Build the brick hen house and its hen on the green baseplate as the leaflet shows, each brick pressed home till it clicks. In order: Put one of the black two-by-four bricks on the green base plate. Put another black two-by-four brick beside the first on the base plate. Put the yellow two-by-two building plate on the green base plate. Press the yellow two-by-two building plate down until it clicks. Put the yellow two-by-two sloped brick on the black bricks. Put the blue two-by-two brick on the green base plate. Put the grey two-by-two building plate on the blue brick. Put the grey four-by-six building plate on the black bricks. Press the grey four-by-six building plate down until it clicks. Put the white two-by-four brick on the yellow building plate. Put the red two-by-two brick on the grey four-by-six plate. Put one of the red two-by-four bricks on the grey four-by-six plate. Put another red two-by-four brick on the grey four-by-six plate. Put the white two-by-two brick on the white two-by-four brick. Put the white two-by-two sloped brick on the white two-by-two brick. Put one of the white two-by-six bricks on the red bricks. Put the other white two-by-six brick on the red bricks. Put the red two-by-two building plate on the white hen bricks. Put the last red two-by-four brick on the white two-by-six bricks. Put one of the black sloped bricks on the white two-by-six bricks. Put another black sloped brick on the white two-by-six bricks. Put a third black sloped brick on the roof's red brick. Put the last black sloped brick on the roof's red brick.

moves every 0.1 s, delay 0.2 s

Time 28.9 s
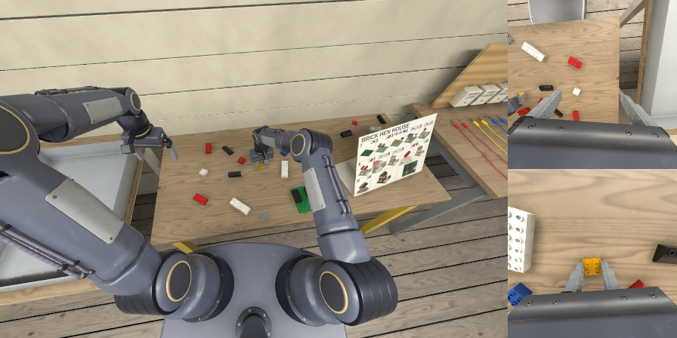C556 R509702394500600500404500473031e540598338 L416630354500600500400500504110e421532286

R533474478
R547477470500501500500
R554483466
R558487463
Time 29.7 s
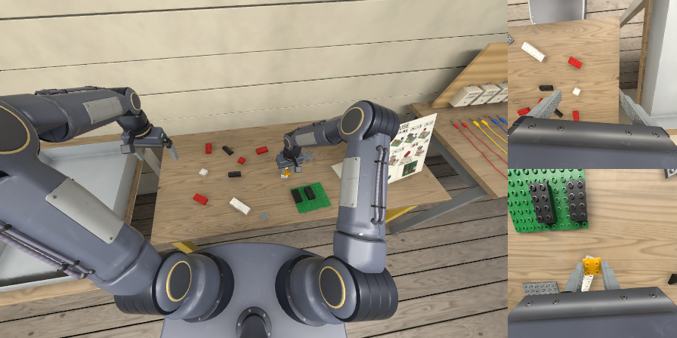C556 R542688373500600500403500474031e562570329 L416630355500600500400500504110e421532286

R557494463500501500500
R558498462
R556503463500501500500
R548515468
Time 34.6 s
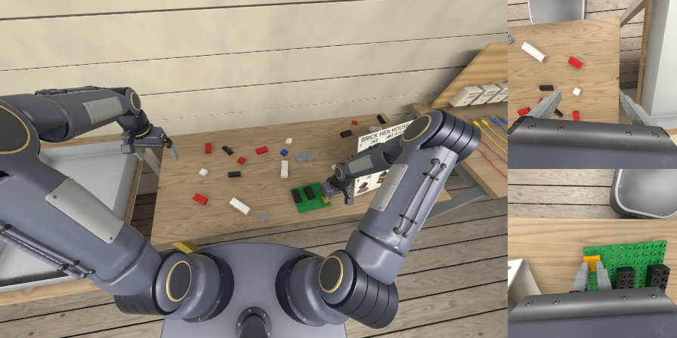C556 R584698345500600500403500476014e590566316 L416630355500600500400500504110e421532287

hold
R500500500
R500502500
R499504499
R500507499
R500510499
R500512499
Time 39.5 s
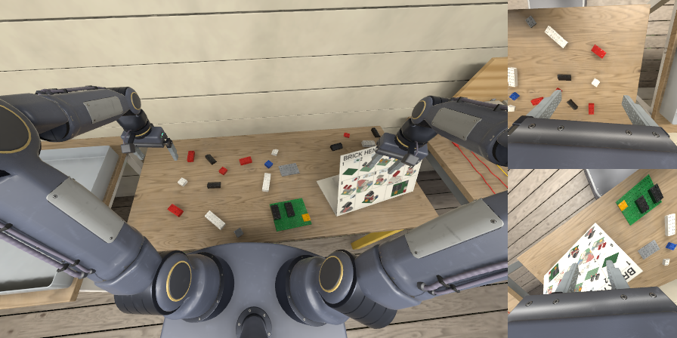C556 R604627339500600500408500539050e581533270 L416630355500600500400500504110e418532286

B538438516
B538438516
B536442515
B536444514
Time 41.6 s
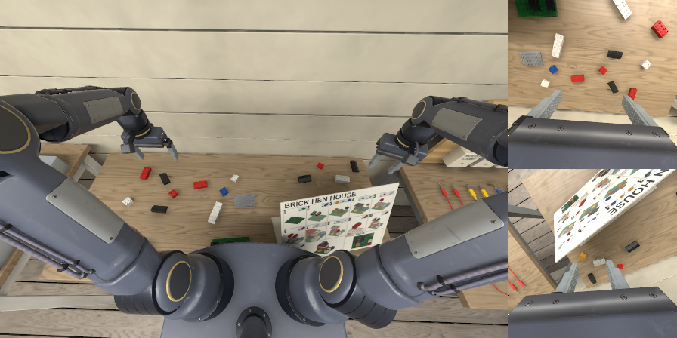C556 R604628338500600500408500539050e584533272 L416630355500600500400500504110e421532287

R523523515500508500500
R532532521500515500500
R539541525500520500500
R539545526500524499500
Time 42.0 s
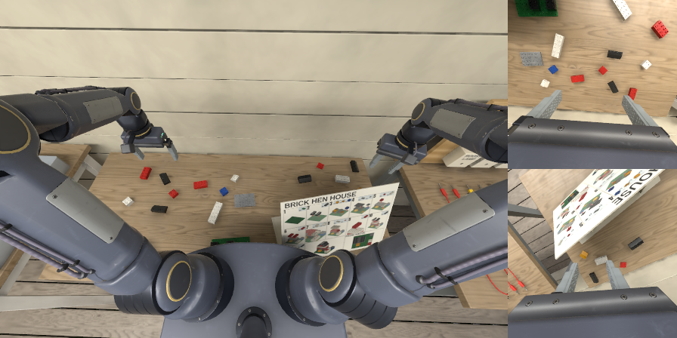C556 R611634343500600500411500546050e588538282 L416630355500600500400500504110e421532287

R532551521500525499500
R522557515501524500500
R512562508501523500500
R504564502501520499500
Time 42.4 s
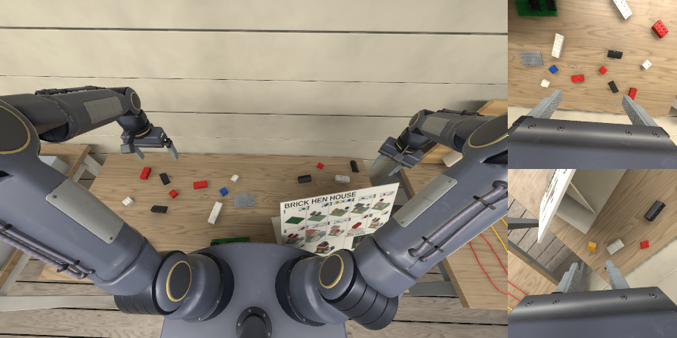C556 R625655353500600499432500573050e595553299 L416630355500600500400500504110e421532287

R500563499501513499500
R500558499
R500543499
R499527499
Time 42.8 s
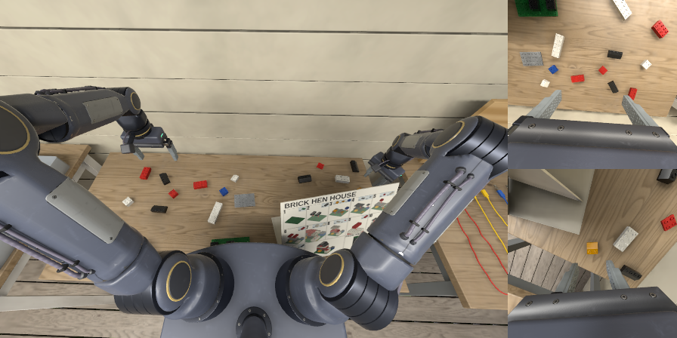C556 R627681354500600500451500587050e600568309 L416630355500600500400500504110e421532286

R499511499
R499503500500500500500
hold
hold
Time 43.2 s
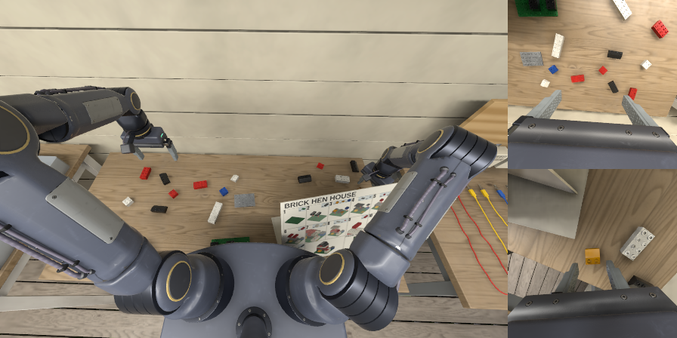C556 R627692354500600500451500587050e601573311 L416630355500600500400500504110e421532286

R499499499
hold
R499503499500501500500
R497509498500502500500
R496515497500503500500
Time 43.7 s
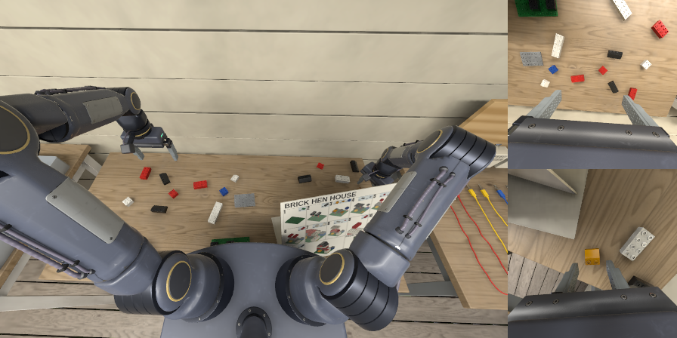C556 R627692354500600500451500587050e601573312 L416630355500600500400500504110e421532287

R497520497
R500519499
R500513499
R500507499
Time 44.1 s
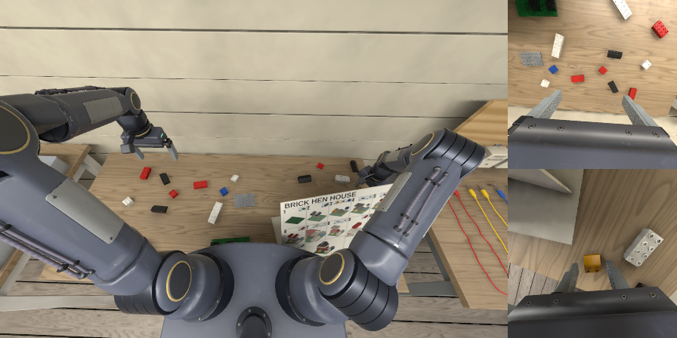C556 R626700354500600500453500589050e601578314 L416630355500600500400500504110e421532287

hold
hold
hold
hold
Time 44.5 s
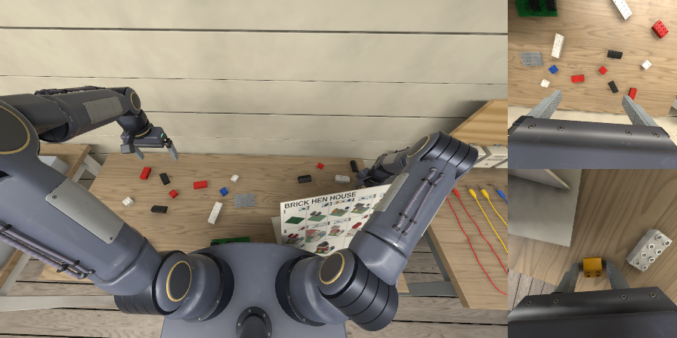C556 R626702354500600500453500589050e602580314 L416630355500600500400500504110e421532287

R499499499500500500460
R499499499500500500460
R500499500500500500460
R500499500500500500460
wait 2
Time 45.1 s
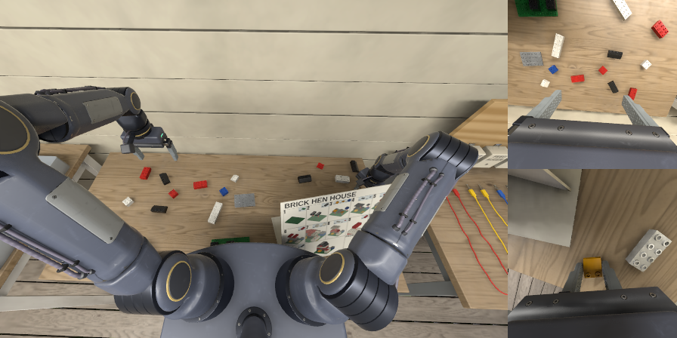C556 R626702354500600500453500589031e602580314 L416630355500600500400500504110e421532287

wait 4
R499490499
R495481499500499500500
R480471500500496500500
R462466502500492500500
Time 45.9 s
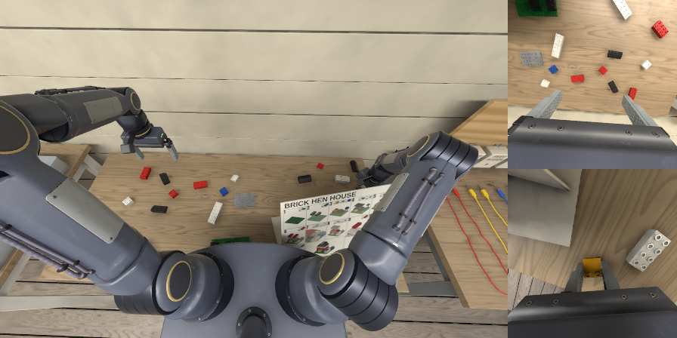C556 R626701354500600500453500589030e601579314 L416630355500600500400500504110e421532286

R448467503500485499500
R440471503500478500500
R437475503500474500500e475474497
R435477504500473500500
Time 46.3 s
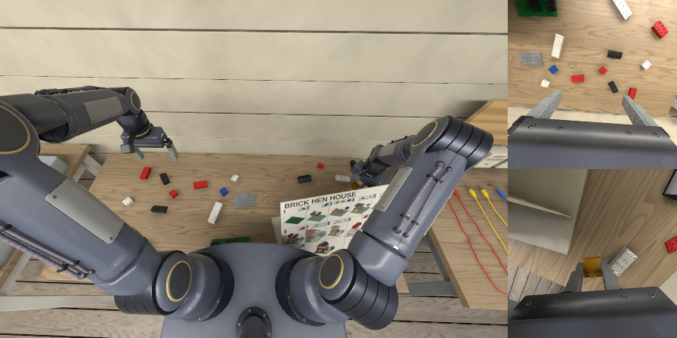C556 R612688355500600500443500582030e593566313 L416630355500600500400500504110e421532287

R436479503500473500500
R435479503499473501500
R435478503499473501500
R434478503500472500500
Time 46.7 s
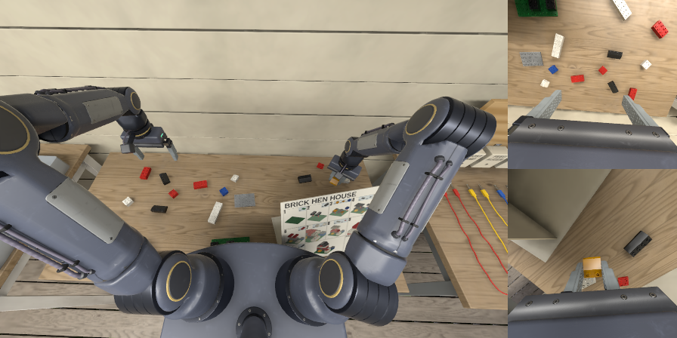C556 R583677357501600501414500551030e579554312 L416630355500600500400500504110e421532286

R436479502500473500500
R435479500500474500500
R440480496500479500500
R446481492500485501500
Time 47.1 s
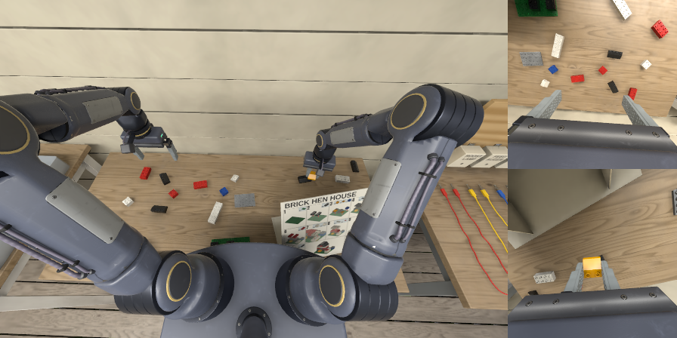C556 R555668359500600500401500513030e568548312 L416630355500600500400500504110e421532286

R458485490500492501500
R474491491
R489496495
hold
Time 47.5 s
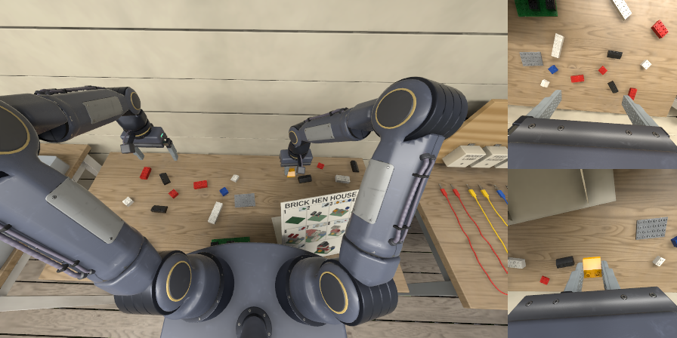C556 R535662357500600500400500494030e560545310 L416630355500600500400500504110e421532287

hold
hold
R500500499500499500500
B498502500
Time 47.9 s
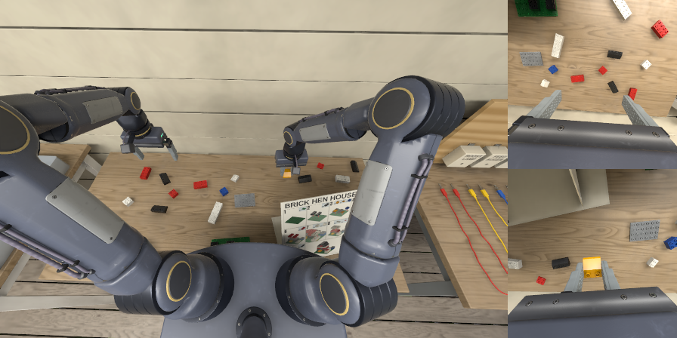C556 R533661356500600500400500494030e560545310 L416630355500600500400500504110e421532286

R501499499500500500500 B494509500
B487518500
B480528500
B473536500
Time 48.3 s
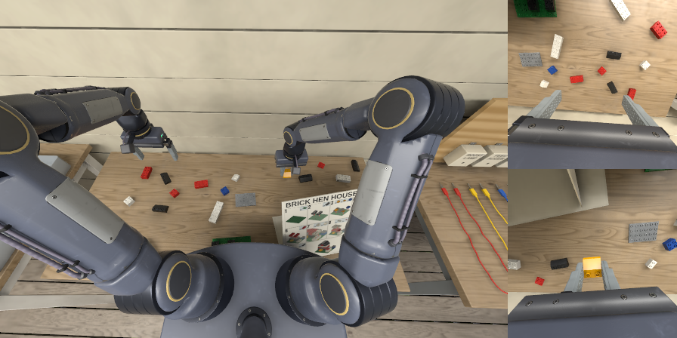C556 R533661356500600500400500494030e560545310 L416630354500600500400500504110e421532286

B469543500
B464549500
B462551501
R500500500 B460554501
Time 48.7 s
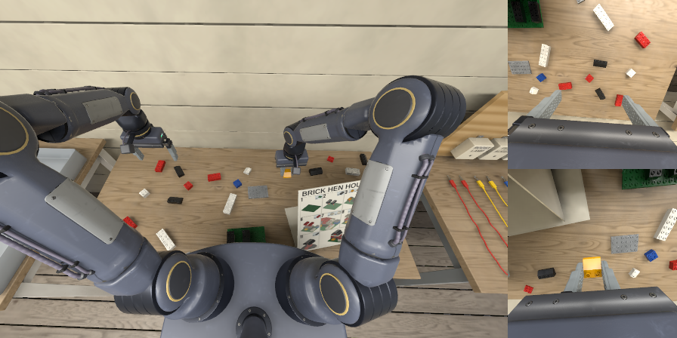C556 R533661356500600500400500494030e562544311 L416630354500600500400500504110e423532288

B461554500
B462553500
B463551500
B467545501
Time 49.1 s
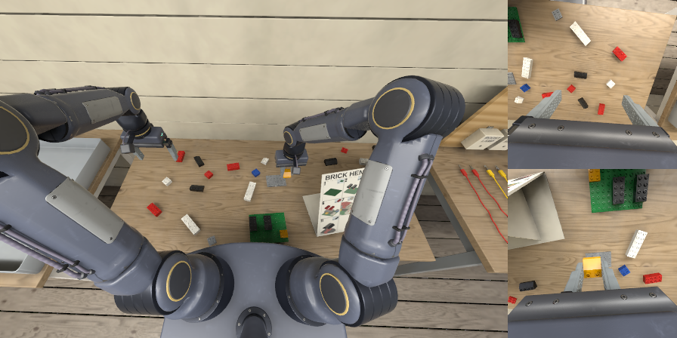C556 R533661356500600500400500494030e563545312 L416630355500600500400500504110e424532288

B472538500
B479529500
B486520500
B492510501
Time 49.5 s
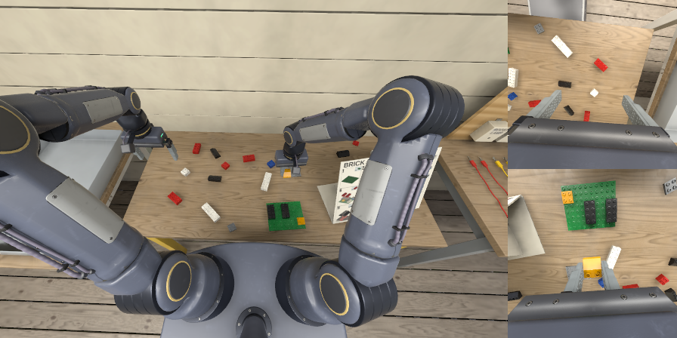C556 R534661357500600500400500494030e561545311 L417630355500600500400500504110e422532287

hold
hold
hold
hold
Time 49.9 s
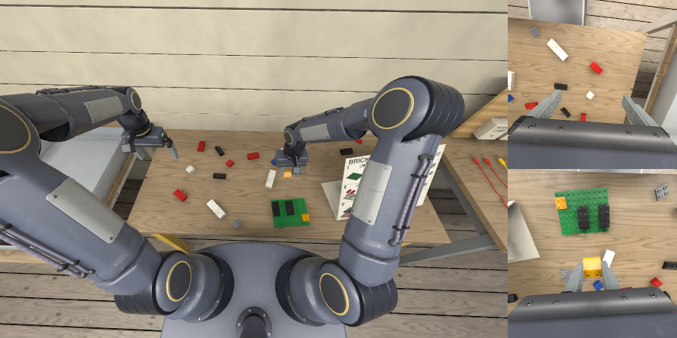C556 R533661356500600500400500494030e560545310 L416630355500600500400500504110e421532287

hold
hold
hold
R500504492
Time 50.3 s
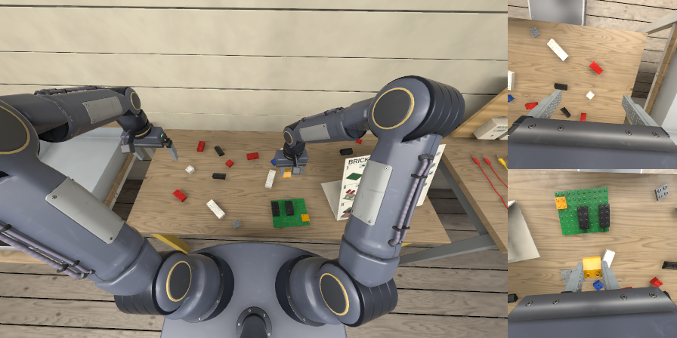C556 R533661356500600500400500494030e560545310 L416630355500600500400500504110e421532287

R500511482
R500521467
R500529455
R499535447
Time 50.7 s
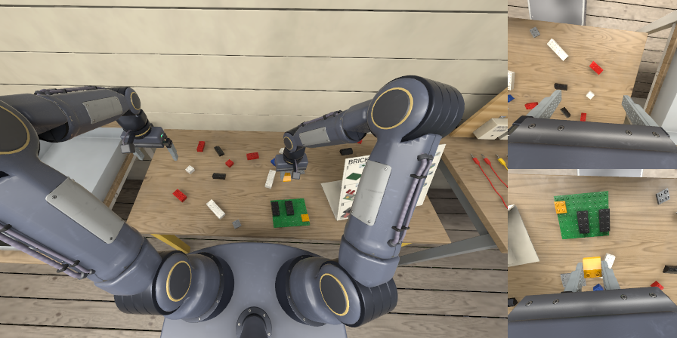C556 R533666349500600500400500494030e559544310 L416630355500600500400500504110e421532286

R499538447500501500500
R499541451
R500541459
R500535474
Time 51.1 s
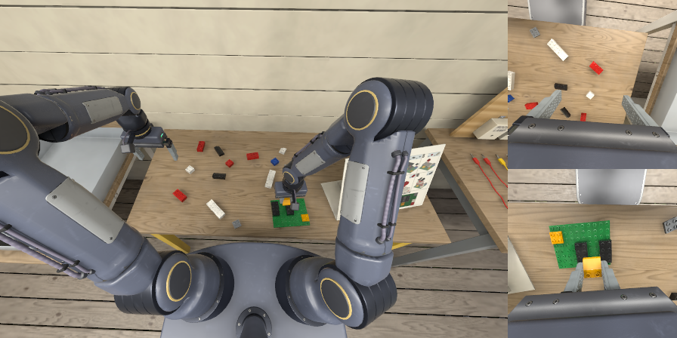C556 R532680330500600500400500495030e551546312 L416630355500600500400500504110e421532287

R500525489
R501512498
hold
hold
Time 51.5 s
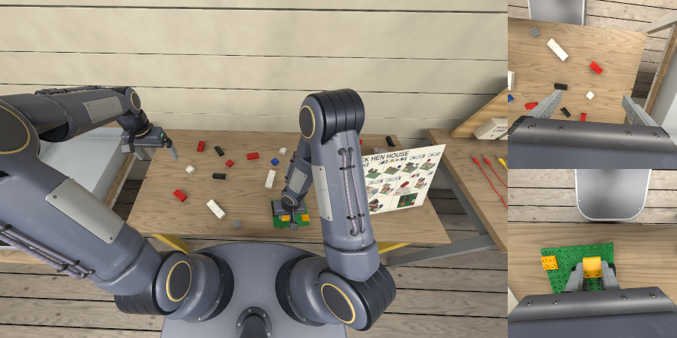C556 R532693321500600500400500495030e533556320 L416630355500600500400500504110e421532287

hold
R500501499
R500504498
R500508498
R500511499
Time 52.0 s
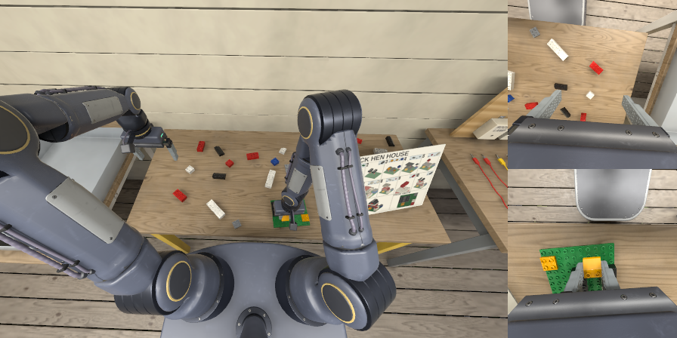C556 R532693321500600500400500495030e533557320 L416630355500600500400500504110e421532287

R500510500
R500508501
R501506501
R501504500
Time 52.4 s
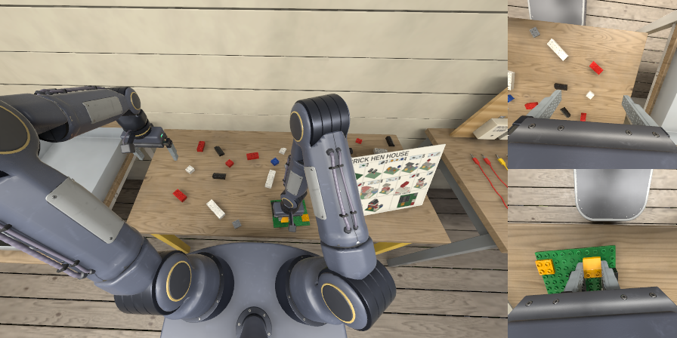C556 R532698321500600500400500495030e530561323 L416630355500600500400500504110e421532287

R501503499
R500503499
hold
R500502499
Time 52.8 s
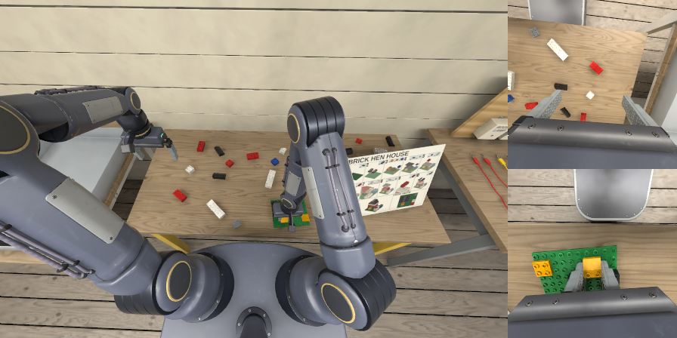C556 R532700322500600500400500495030e529563324 L416630355500600500400500504110e421532287

hold
hold
R500506499
R500509499
R500509499
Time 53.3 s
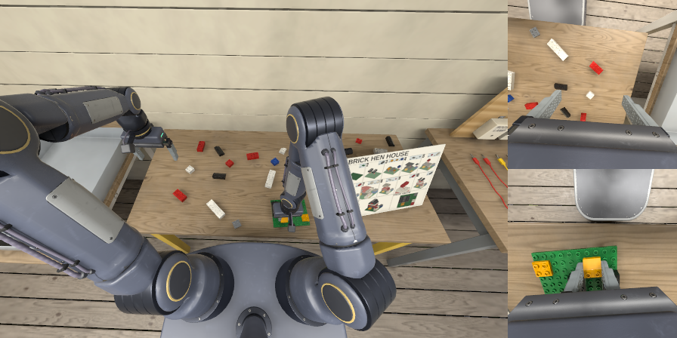C556 R532700322500600500400500494030e529563324 L416630355500600500400500504110e421532287

R500510499
hold
R500509499
R500506499
R500502499
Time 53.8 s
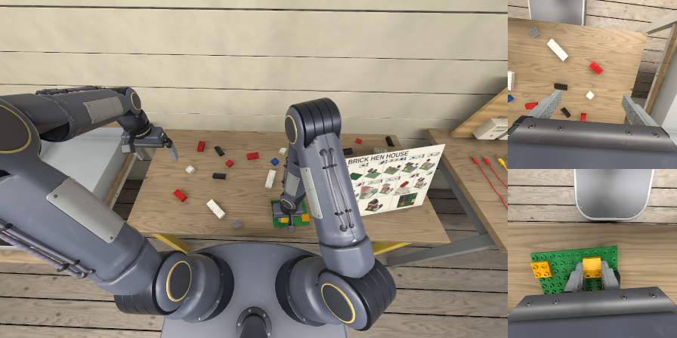C556 R532700322500600500400500495030e529564325 L416630355500600500400500504110e421532287

hold
R500501499
hold
hold
R500501499500500500511
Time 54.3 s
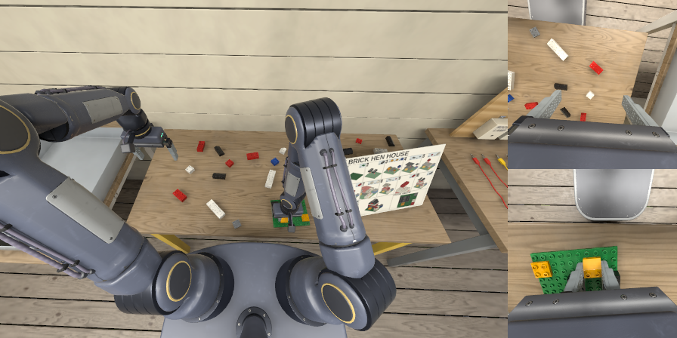C556 R532700322500600500400500495030e529564324 L416630355500600500400500504110e421532287

hold
hold
hold
hold
hold
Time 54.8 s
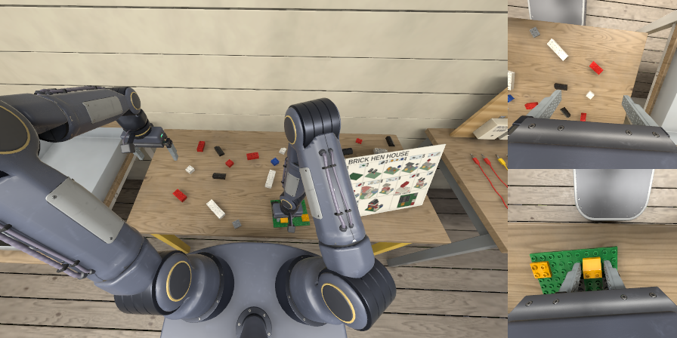C556 R532701322500600500400500495041e528564324 L416630355500600500400500504110e421532287

hold
R501500499
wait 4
R501500499
hold
hold
R501491499500500500509
R501482501
R499475510500499501500
R499474522500497501500
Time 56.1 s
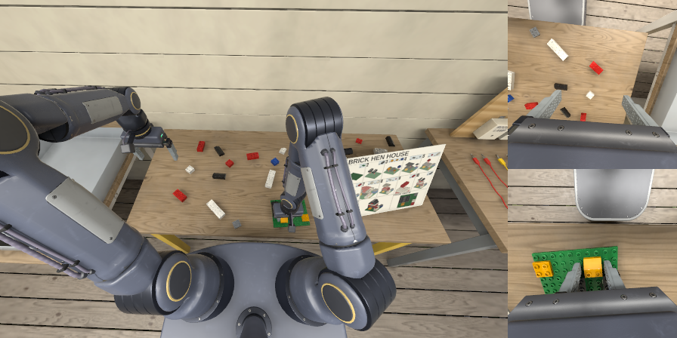C556 R532697322500600500400500495044e531560323 L416630355500600500400500504110e421532287

R498480542500492500500
R497489557500488500500
R497496565500485500500
R497500566500484500500
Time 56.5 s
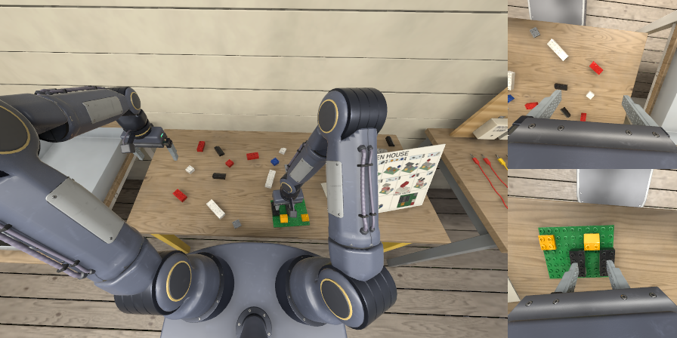C556 R531689338500600500401500484050e548556322 L416630355500600500400500504110e421532287

R496502567501483500500
R496503566501483500500
R496503565501483500500
R496503565500483500500
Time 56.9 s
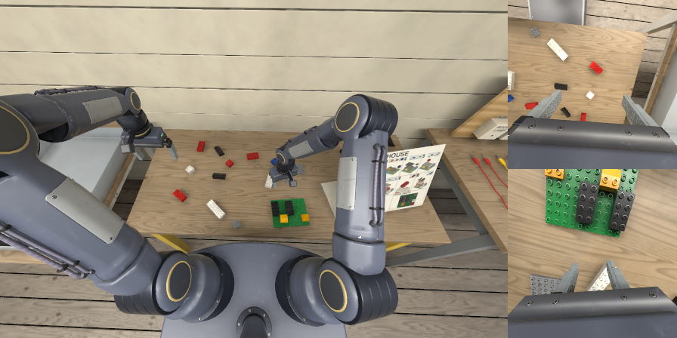C556 R530690366500600500408500461050e558568329 L416630355500600500400500504110e421532286

R496503563501486500500
R497503559501489501500
R498502543501493501500
R499501527501497500500
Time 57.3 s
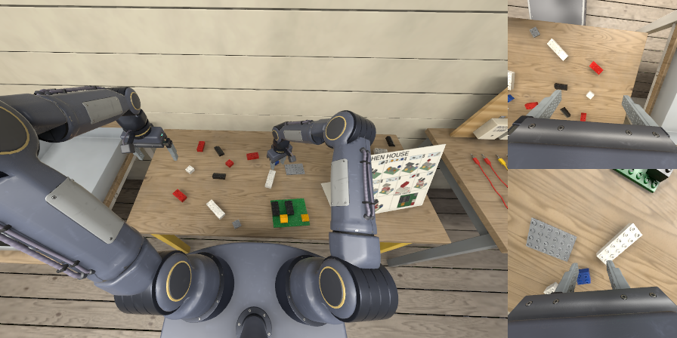C556 R529691392500600499418499443050e557586336 L416630355500600500400500504110e421532286

R499500513
R499499504
hold
hold
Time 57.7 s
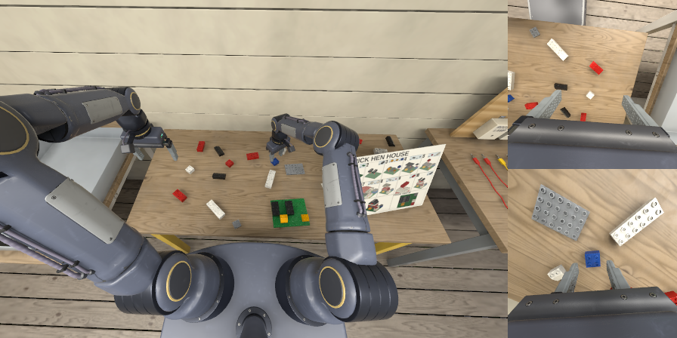C556 R529692400500600499419499441050e554593338 L416630354500600500400500504110e421532286

R500506499
R500513499
R500519499
R501519499
R500516499
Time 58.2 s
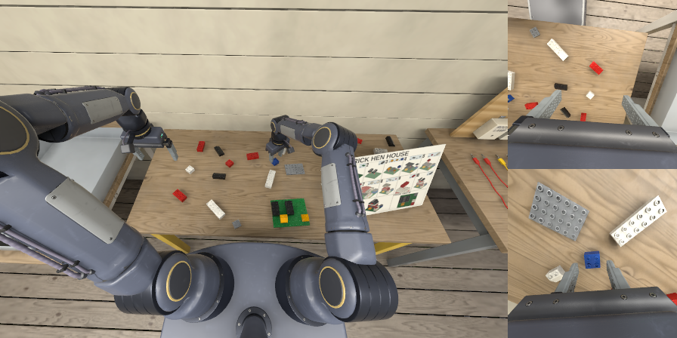C556 R528695400500600500419500441050e554594338 L416630354500600500400500504110e421532286

R501510499
R500505499
hold
hold
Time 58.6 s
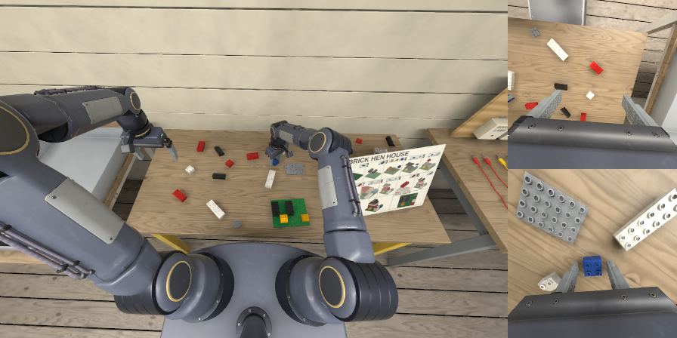C556 R528702400500600500419500441050e553600339 L416630354500600500400500504110e421532286

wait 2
R501499499500500500460
R501499499500500500460
R501499499500500500460
hold
R500499499501500500460
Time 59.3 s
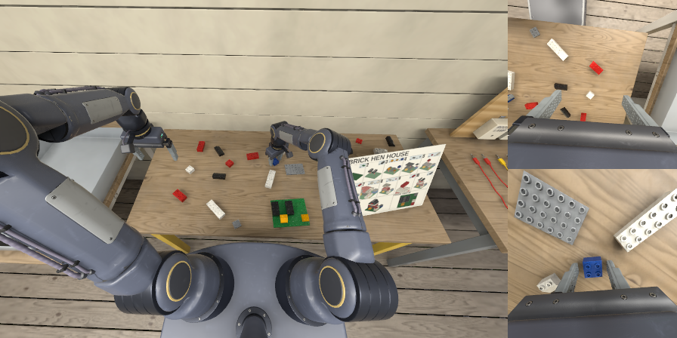C556 R528702400500600500419500441045e553600339 L416630354500600500400500504110e421532286

R500499499501500500469
hold
hold
hold
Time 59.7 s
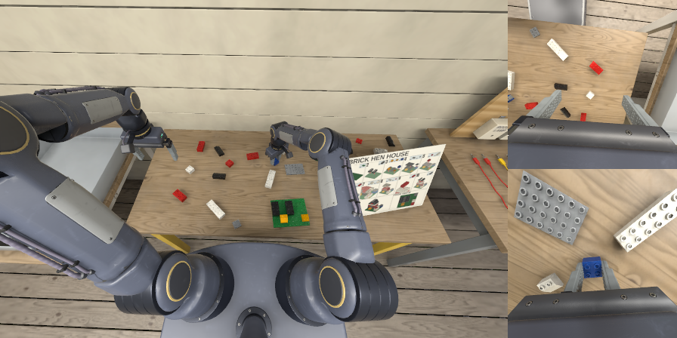C556 R528702400500600500419500441030e553600339 L416630354500600500400500504110e421532286

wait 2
R501490499
R502479496500501500500e507485498
R507466486500504500500e516467494
R513460472500509500500
R521467457500514500500
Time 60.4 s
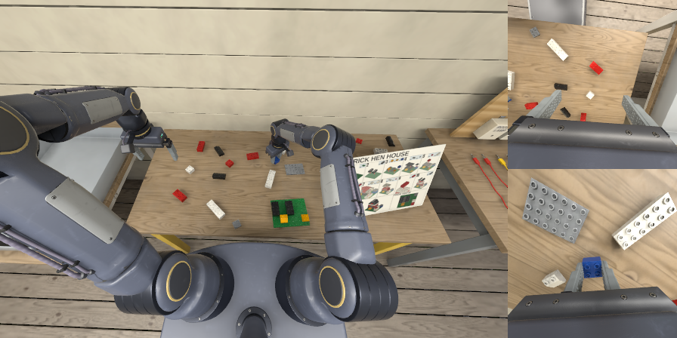C556 R529694397500600501418500443030e556592337 L416630354500600500400500504110e421532286

R527480444499518501500
R531494438499519501500
R531501436499520500500
R530506436499520500500
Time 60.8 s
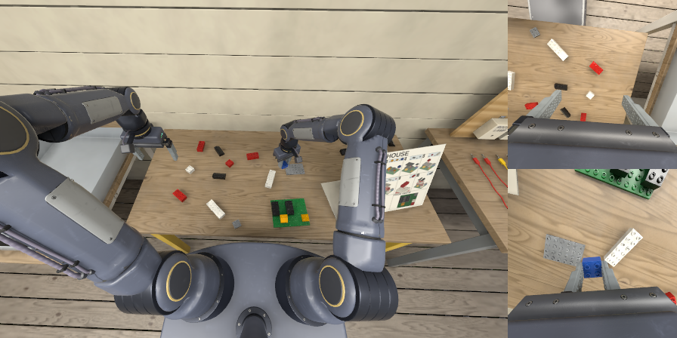C556 R539685377500600501407500463030e566570328 L416630355500600500400500504110e421532286

R530509437499519500500
R527514442499515500500
R523519450499511500500
R515521468500506500500
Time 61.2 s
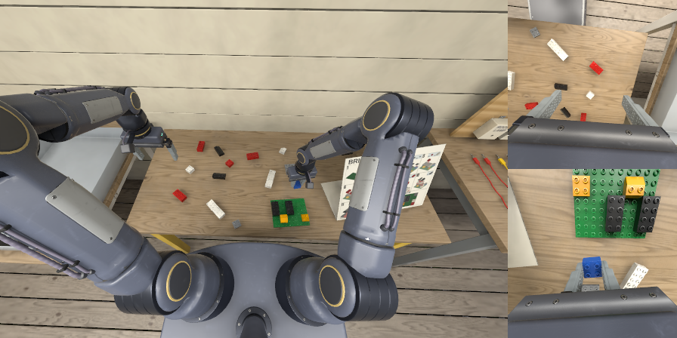C556 R550688354500600501401500487030e568561322 L416630355500600500400500504110e421532286

R507519486
R502512496
hold
hold
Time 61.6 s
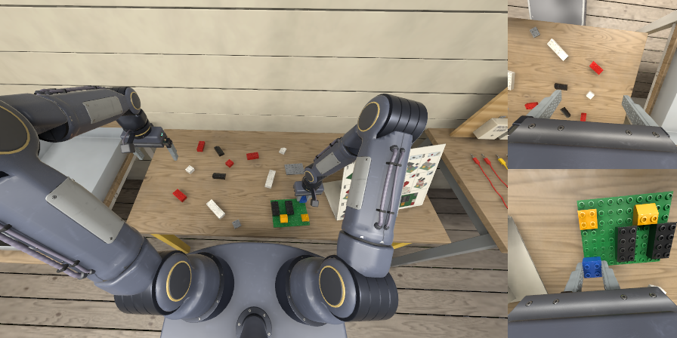C556 R555696343499600500400499495030e567562323 L416630355500600500400500504110e421532286

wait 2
R499499500
hold
R499499500
hold
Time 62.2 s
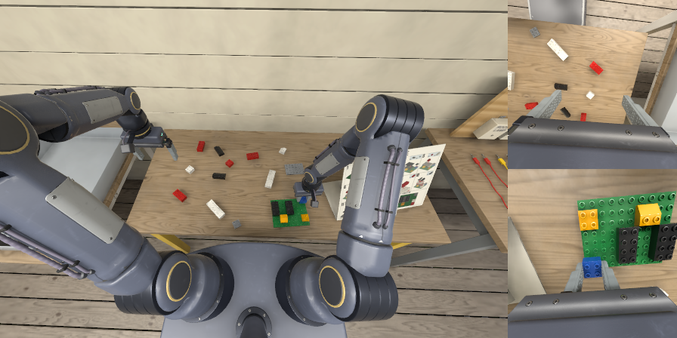C556 R554697343499600501400500494030e566563324 L416630355500600500400500504110e421532286

hold
hold
R501502499
R501504499
R501505499
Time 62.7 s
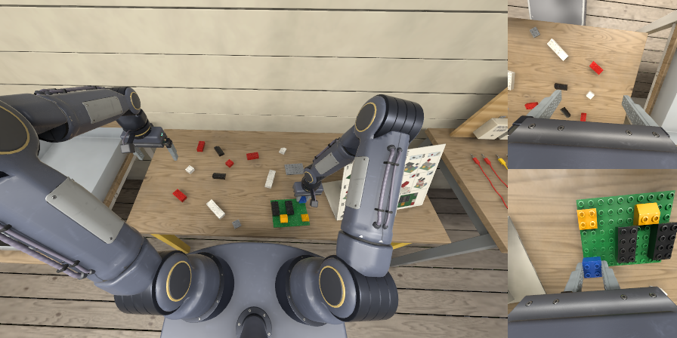C556 R554697343499600501400500494030e566563324 L416630355500600500400500504110e421532286

R501504499
R501504499
R500503499
R500503499
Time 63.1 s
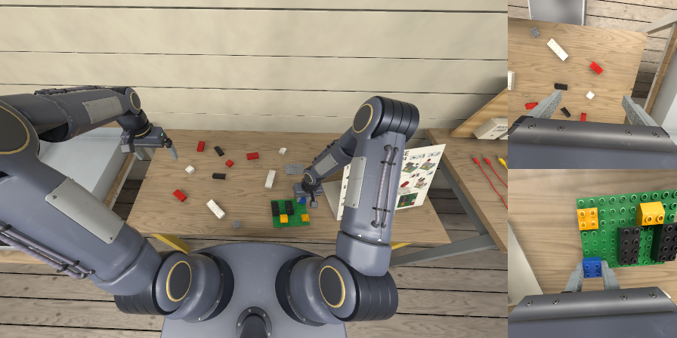C556 R555699343499600501400499494030e566564325 L416630355500600500400500504110e421532286

R500503499
R500504499500500500500
hold
hold
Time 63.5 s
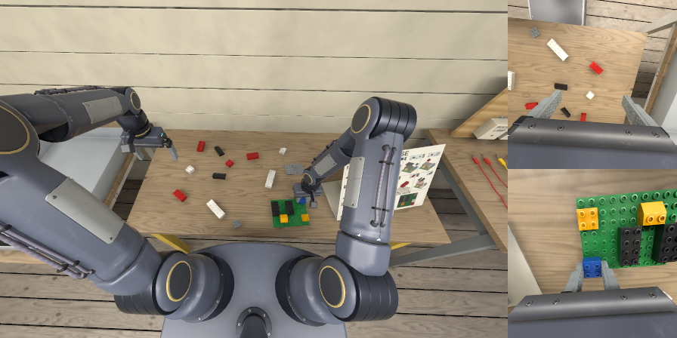C556 R555699343500600500400500494030e565565326 L416630355500600500400500504110e421532287

R500499499
R500496499
hold
R500497498
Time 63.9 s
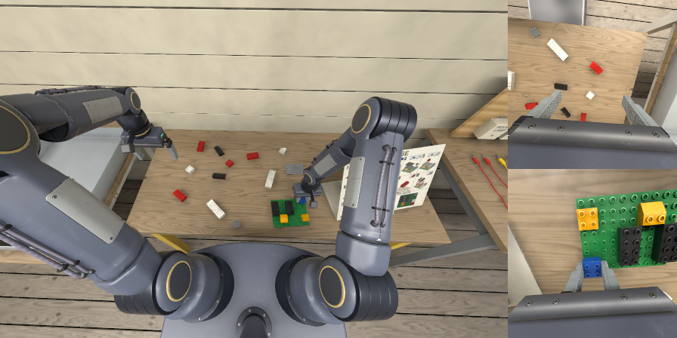C556 R555699343500600500400500494030e565565326 L416630355500600500400500504110e421532287

R500500498
R500501499
R501502500
R501503500
